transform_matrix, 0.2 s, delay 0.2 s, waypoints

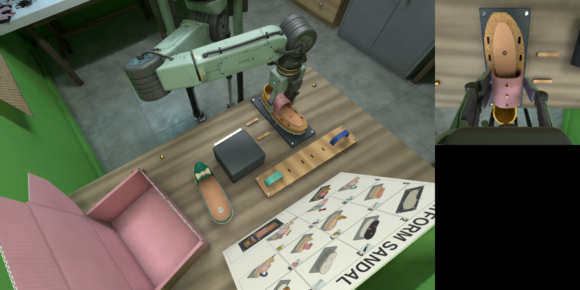R 537 155 867, -1 0 -100, 27 -96 -1, 64. Base. Camera 945 -100 1441, -48 2 -88, 24 96 -11
matrix: 0.961 0.275 -0.013 0.537 0.275 -0.962 0.002 0.155 -0.011 -0.006 -1.000 0.867; gripper: 0.064
base: 0.000 0.000 0.000

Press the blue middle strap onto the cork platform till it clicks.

matrix: 0.959 0.284 -0.010 0.552 0.284 -0.959 -0.003 0.168 -0.010 0.000 -1.000 0.925
